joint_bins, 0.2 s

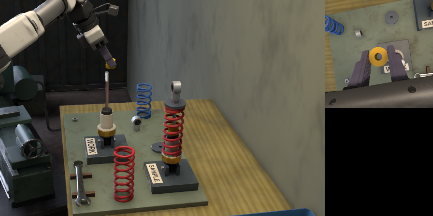R joints 63 109 -65 126 -85 82 57, 685 58 304, 49 10 -87, 20 -98 0, 27. Torso joints 672. Base. Camera 709 -1298 798, 9 90 -43, 100 -8 5

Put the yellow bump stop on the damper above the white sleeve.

142 124 137 129 134 132 115 39 128 128 128 128
